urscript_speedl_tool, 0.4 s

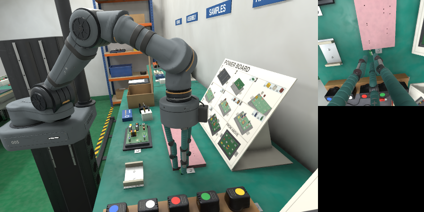R 39 356 440, 0 100 -3, 75 1 66, 21. Base. Camera 396, -3 36 93, 100 7 0

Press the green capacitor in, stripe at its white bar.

speedl(in_tool([-0.002, 0.000, 0.007, -0.04, 0.04, -0.01]), a=5)
rq_move(212)
set_base([0.000, 0.000, 0.000])
